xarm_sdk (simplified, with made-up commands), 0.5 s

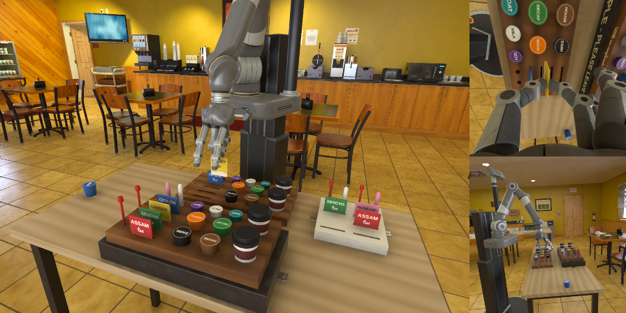R 408 184 158, 10 5 -99, 93 35 11, 0, tips 0 -13 176, 30 95 176, 0 10 178, -30 95 176. Base. Camera 1004 790 478, -70 -62 -36, -67 74 1
arm.set_servo_cartesian([408.2, 183.8, 157.8, 173.9, -0.6, 110.7])
arm.set_gripper_position(0)
arm.move_thumb(0.0, -13.2, 175.5)
arm.move_index(30.3, 94.7, 176.2)
arm.move_middle(0.0, 10.1, 177.5)
arm.move_ring(-30.3, 95.1, 176.1)
base.move(0.0, 0.0, 0.0)

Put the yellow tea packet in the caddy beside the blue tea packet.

arm.set_servo_cartesian([414.1, 148.9, 112.5, 174.1, -0.1, 110.7])
arm.set_gripper_position(3)
arm.move_thumb(0.0, -6.3, 172.9)
arm.move_index(30.3, 94.2, 175.8)
arm.move_middle(0.0, -0.5, 172.8)
arm.move_ring(-30.3, 95.4, 176.2)
base.move(-0.1, 0.0, 0.0)
